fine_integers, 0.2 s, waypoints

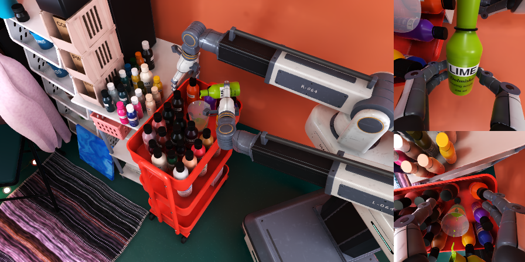R 460 -635 917, 14 -16 -98, -86 -51 -4, 89, tips 0 -54 146, 12 52 147, -12 52 147. L 329 -510 933, -38 -89 -24, -3 -25 97, 47, tips 0 37 145, 12 -27 147, -12 -27 146. Camera 668 143 1763, -18 -52 -83, -95 32 0
45984,-63479,91733,26512,-15207,3097,8928,0,-5397,14591,1152,5246,14704,-1152,5235,14669,32872,-50980,93339,18057,-3007,-3317,4657,0,3711,14481,1151,-2655,14651,-1152,-2655,14638

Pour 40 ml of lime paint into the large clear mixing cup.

46080,-63472,91763,26598,-15239,3028,8938,0,-5423,14587,1151,5286,14701,-1151,5274,14665,32989,-50960,93292,18051,-2973,-3344,3192,0,316,13331,1152,52,13653,-1151,-54,13746
